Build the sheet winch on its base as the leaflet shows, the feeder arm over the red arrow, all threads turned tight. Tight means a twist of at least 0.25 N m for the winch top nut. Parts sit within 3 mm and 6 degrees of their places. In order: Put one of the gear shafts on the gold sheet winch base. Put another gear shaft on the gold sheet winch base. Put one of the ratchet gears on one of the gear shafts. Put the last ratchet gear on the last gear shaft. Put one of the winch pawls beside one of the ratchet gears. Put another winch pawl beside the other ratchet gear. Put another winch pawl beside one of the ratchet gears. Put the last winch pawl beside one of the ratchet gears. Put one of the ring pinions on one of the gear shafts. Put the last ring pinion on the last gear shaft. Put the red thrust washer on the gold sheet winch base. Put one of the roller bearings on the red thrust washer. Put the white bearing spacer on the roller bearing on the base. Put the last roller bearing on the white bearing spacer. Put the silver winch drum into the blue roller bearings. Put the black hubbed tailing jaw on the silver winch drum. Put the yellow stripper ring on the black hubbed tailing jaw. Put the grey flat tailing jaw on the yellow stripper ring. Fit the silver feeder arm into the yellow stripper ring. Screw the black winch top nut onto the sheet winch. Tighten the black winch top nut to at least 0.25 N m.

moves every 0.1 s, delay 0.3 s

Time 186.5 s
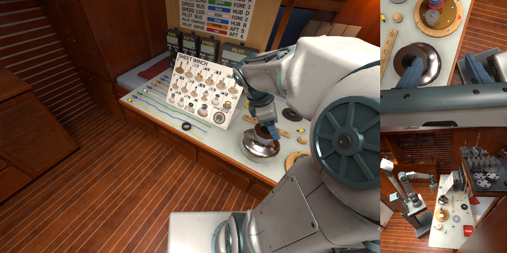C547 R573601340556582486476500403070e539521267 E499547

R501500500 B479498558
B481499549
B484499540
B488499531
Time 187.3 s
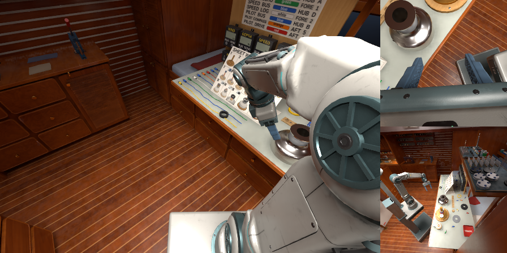C547 R573601340556582486476500403070e538521266 E499547

B516500511
B526500519
B534500526
B542501531
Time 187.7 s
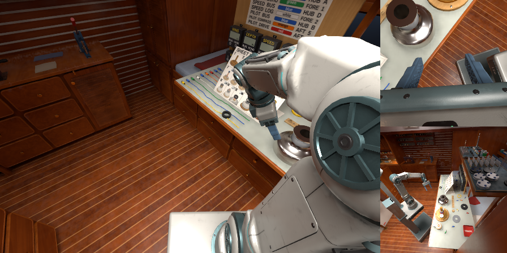C547 R574601340556582487476500403070e538521265 E499547

B549501536
B556502540
B562503543
B566503547
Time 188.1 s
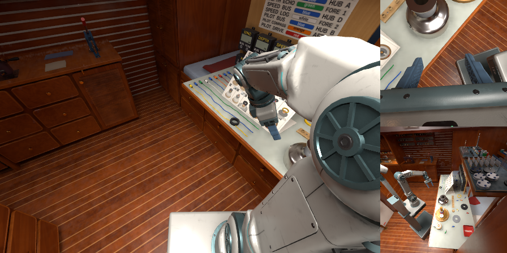C547 R574601340555582486476500403070e538521263 E499547

B570504547
B572504547
B573504548
B573504546
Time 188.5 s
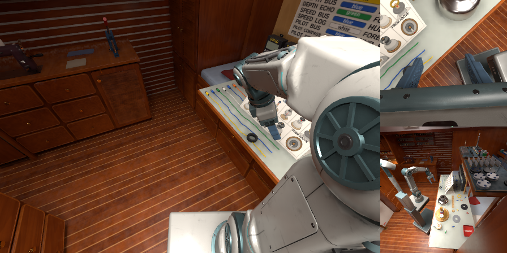C547 R574601340555582486476500403070e539521261 E499547

B572504546
B570504543
R499500500 B567503540
B563503537
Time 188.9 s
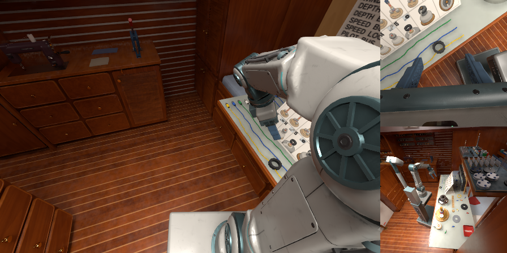C547 R574601340555582486476500403070e538521261 E499547

B557503534
B550502531
B543502525
R501500499 B536502520
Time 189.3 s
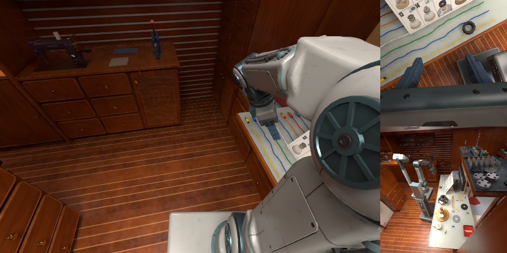C547 R573601339555582486476500403070e538521262 E499547

B528501516
B519501509
R501499498 B509501504
hold
